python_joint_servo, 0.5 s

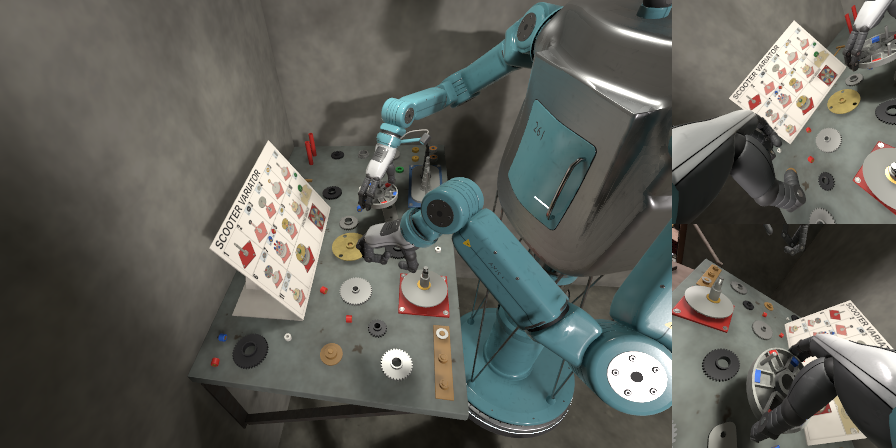R joints 20 48 -31 117 52 -62 -3, 419 -204 136, 3 2 -100, 73 69 3, 96, tips 16 -10 123, 22 110 121, 3 108 125. L joints 42 31 -40 117 39 -86 24, 461 118 223, 0 0 -100, -87 50 0, 26, tips 16 -18 107, 16 -75 107, 6 -44 74. Torso joints 428. Base. Camera 538 545 757, 2 -73 -69, -99 9 -12
right.servo_j([0.346, 0.834, -0.534, 2.039, 0.914, -1.085, -0.055])
right.gripper.move(0.096)
right.move_thumb(0.016, -0.010, 0.123)
right.move_index(0.022, 0.110, 0.121)
right.move_middle(0.003, 0.108, 0.125)
left.servo_j([0.730, 0.545, -0.706, 2.045, 0.688, -1.506, 0.412])
left.gripper.move(0.026)
left.move_thumb(0.016, -0.018, 0.107)
left.move_index(0.016, -0.075, 0.107)
left.move_middle(0.006, -0.044, 0.074)
torso.move(0.428)
base.move(0.000, 0.000, 0.000)

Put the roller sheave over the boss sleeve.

right.servo_j([0.502, 0.576, -0.757, 2.065, 0.829, -1.235, -0.082])
right.gripper.move(0.089)
right.move_thumb(0.014, 0.007, 0.126)
right.move_index(0.020, 0.098, 0.125)
right.move_middle(0.005, 0.094, 0.127)
left.servo_j([0.729, 0.545, -0.705, 2.045, 0.689, -1.505, 0.412])
